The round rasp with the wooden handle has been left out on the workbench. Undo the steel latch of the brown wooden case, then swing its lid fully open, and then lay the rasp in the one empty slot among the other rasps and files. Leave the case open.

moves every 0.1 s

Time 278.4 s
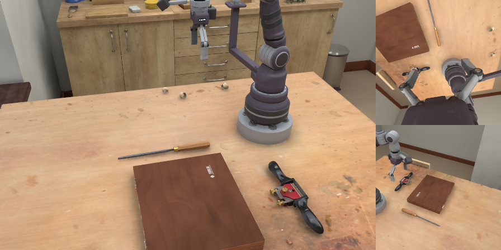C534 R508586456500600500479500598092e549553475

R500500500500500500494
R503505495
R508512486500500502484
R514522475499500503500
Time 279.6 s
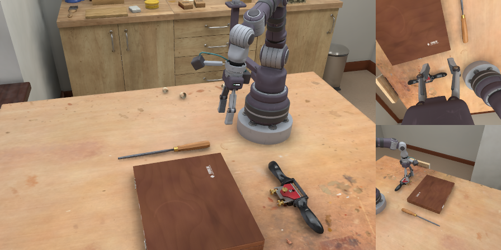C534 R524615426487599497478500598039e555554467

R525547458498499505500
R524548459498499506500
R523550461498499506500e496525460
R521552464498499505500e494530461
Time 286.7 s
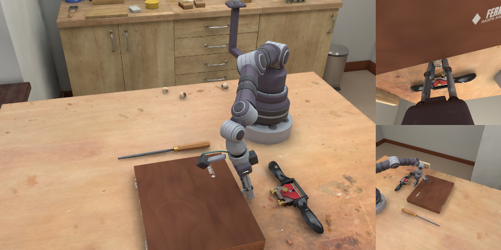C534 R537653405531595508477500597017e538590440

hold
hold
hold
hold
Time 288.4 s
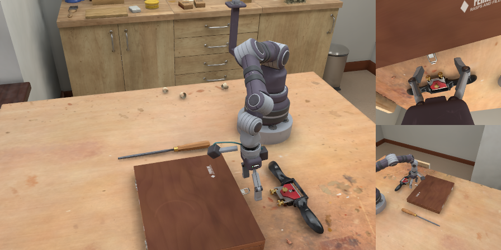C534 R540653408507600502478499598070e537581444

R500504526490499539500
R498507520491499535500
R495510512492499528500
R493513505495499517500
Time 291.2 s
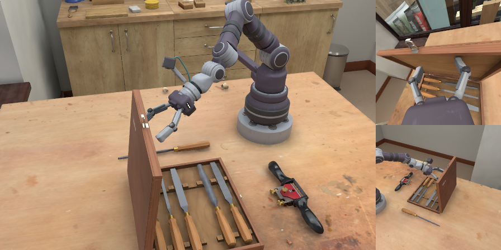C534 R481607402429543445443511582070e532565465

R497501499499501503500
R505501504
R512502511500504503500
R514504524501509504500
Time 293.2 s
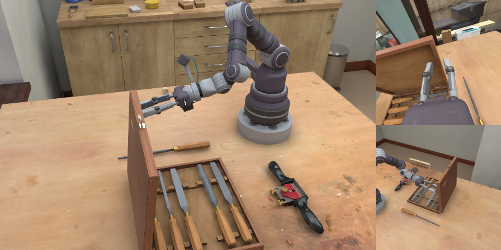C534 R477610428405524478478500597025e532566463

R488498497
hold
hold
R499500500500499500478
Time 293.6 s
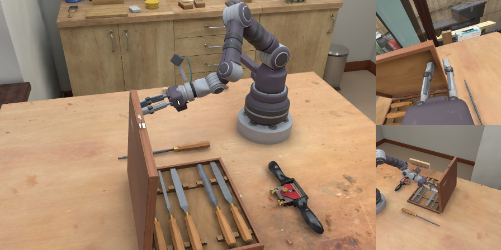C534 R473610428405524478478500597022e531567464

hold
hold
hold
hold
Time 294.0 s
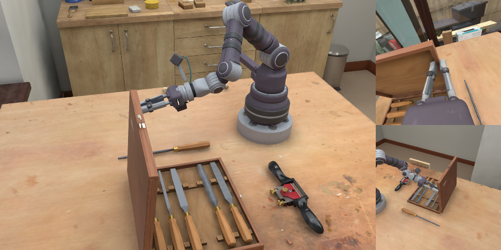C534 R473610428406524478477500597008e531567464

hold
R499500500500500499500
R490500498501501497500
R478500495501501494500
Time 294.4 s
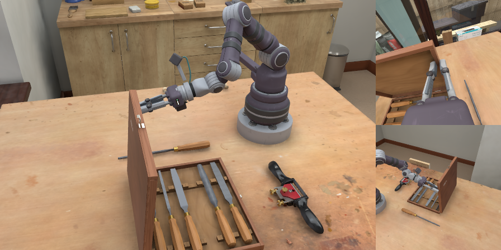C534 R472610427406525478477500597008e531566464

R465501492502500492500
R457504489502500490500
R453507489503499489500
R454511489503500489500
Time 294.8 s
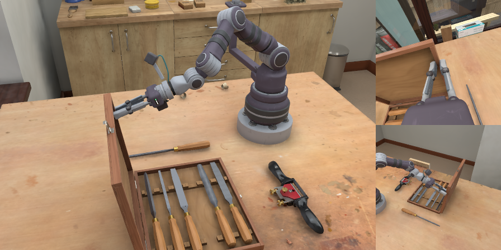C534 R459610424409535479478500597008e527570464

R463511491502499491500
R473510493501500494514
R484507496501500497500
hold
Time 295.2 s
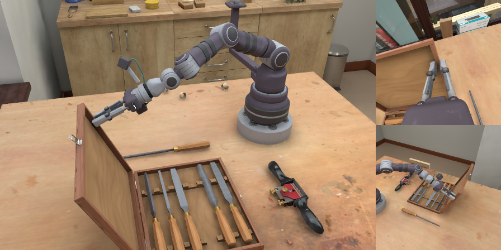C534 R449613422412543480477500597008e524579461

hold
hold
hold
hold
hold
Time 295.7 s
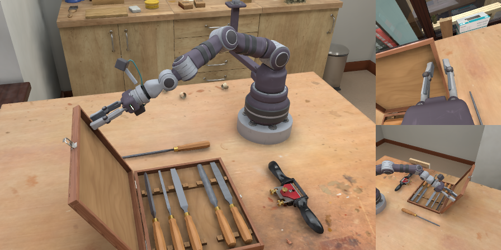C534 R448613422412544480477500597022e523580460

R512496505500500497500
R525495511501500493500
R538503522505500481500
R546516532508500469504
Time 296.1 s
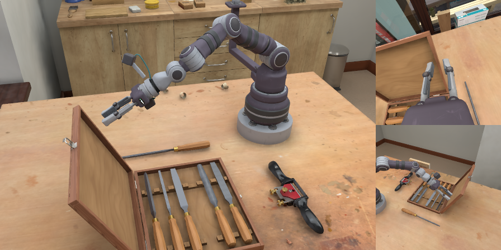C534 R456613426418554481477500597022e525573464

R548530539510501459500
R546539543511501455507
R543546542512501453500
R539551541511501452503
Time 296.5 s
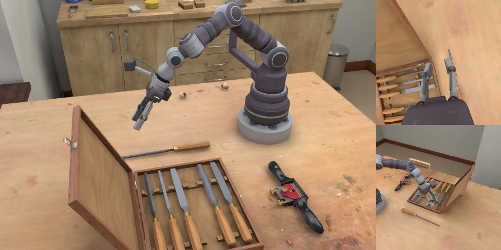C534 R471626439454588490478499598031e527568470

R535556537511501451500
R530557533510502453500
R523551523508501462500
R515541514506500474500
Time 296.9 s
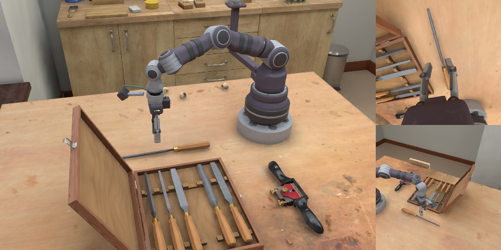C534 R480644449501600500480500598032e520581467

R508526507504499485500
hold
hold
hold
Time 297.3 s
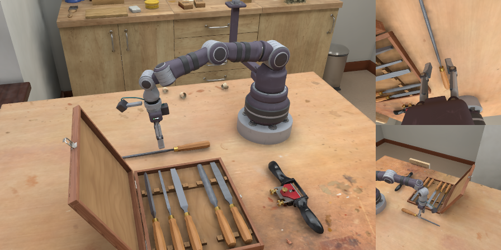C534 R481649450510599502479500598032e518590463

hold
hold
R500507500
R500515500500500500490
R500521501
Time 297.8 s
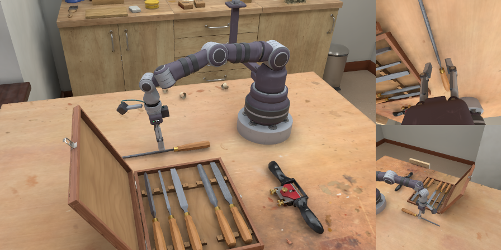C534 R481652450510599503479500598032e518591463

R500522501500500500486
R500518500
R500513500
hold
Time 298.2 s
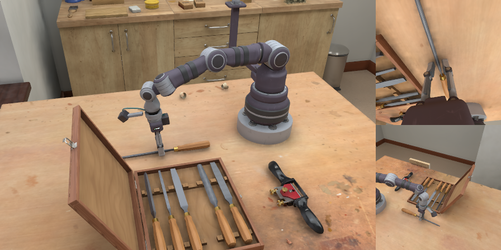C534 R481657450510599503479500598018e518595463

hold
R500501500
R500501500500500500482
hold
hold
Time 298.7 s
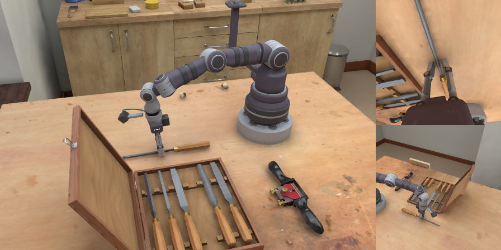C534 R481658450510599502479500598017e517595463

hold
hold
hold
hold
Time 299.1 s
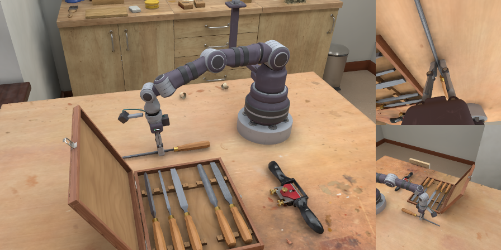C534 R481658450510599502479500598007e517595463

hold
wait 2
R501487499
R502475496500502500500
R508467486499513500500e505479496
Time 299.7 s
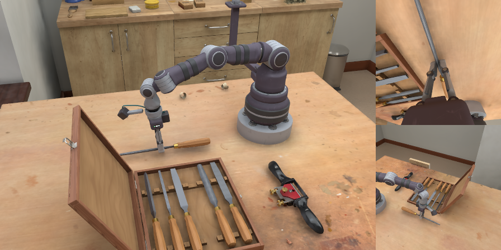C534 R481653450510599502481500598007e518593463

R515467474498525500500e508480492
R521473463497535501500
R525481456497540501500
R526488454497543501500
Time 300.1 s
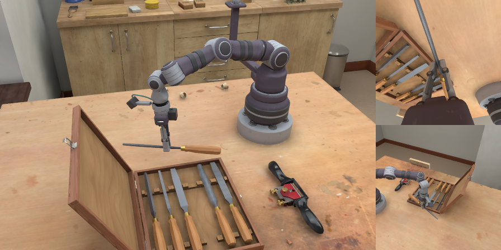C534 R488645437508600496519503598007e520587460

R527492453498544501500
R527495453498544501500e510498485
R527497452498544502500e512499483
R527499452497544502500e515501479
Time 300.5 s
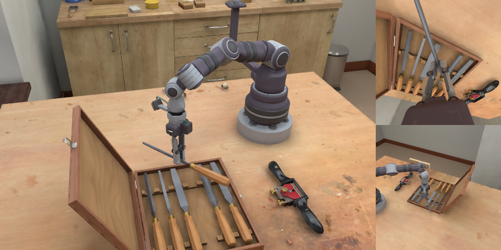C534 R496643422502600491564506577007e524586455

R526501451497545503500e521506473
R525504452498545503500e530514466
R524507454499543503500e536521463
R520511462499533502500e532524470
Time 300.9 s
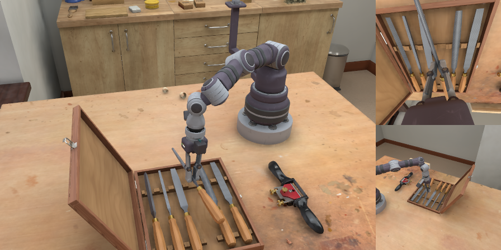C534 R504645407494599491593509536007e532589445

R514513472499521502500
R508510483499511501500
hold
R501502497
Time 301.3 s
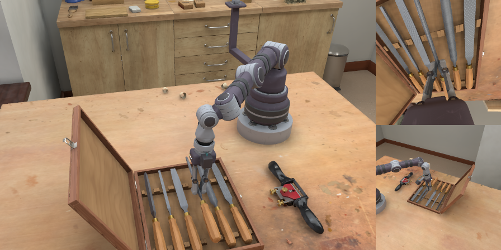C534 R507648401492599491597510523007e538595440

hold
hold
R499506500
R499513500
R499517500
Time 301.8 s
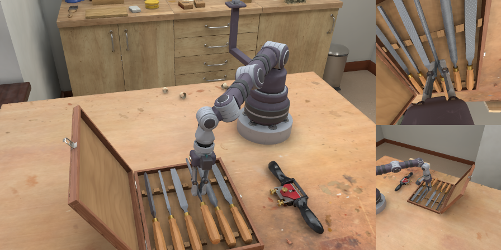C534 R507650401492599491597510522007e538596440

R500518500
R500514500
R500511500
hold
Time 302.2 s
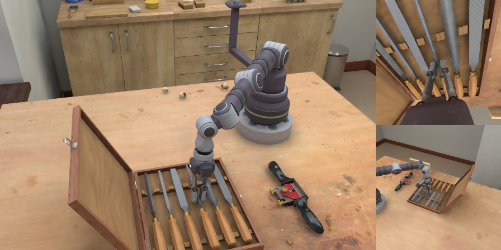C534 R507655401492599491597510522007e538599440

hold
hold
hold
R500500500500500500510
R500500500500500500509
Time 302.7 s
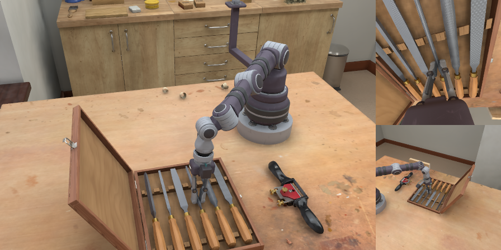C534 R507656401492599491597510523007e538600440

hold
hold
hold
hold
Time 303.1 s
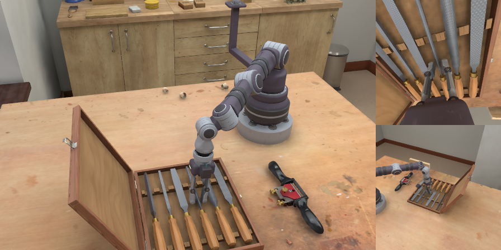C534 R507656401492599490597510523016e538600440

R501495500
R502487502
R506474504500500501503
R512462508e505477499
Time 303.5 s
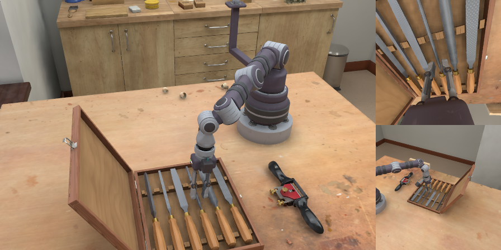C534 R508650402491599490597511522017e538597440

R516461513502500499530e499472505
R518466514e488468514
R517472512501499499500e480468522
R515475509e481471523
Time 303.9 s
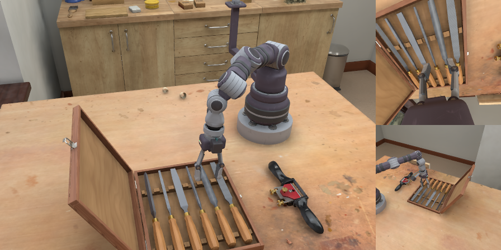C534 R513640405493599491597509522043e535587443

R514476508499499501522
R515478510
R517479511
R513484509
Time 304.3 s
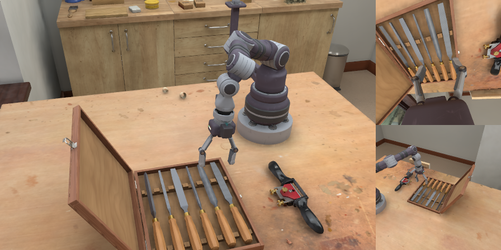C534 R518632408492599490597510523060e531579450

R508491506
hold
hold
hold
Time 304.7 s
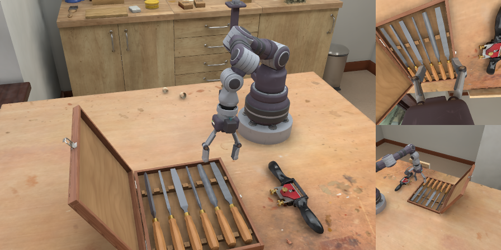C534 R520631409492599490597510523060e531577451

hold
hold
hold
hold
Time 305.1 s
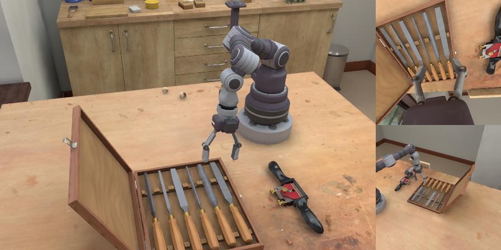C534 R520631409492599491597510523060e531577451

hold
hold
hold
hold
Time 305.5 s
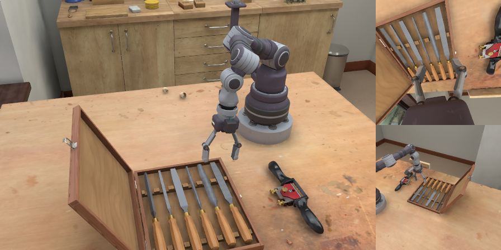C534 R520631409492599491597510523060e531577451

done
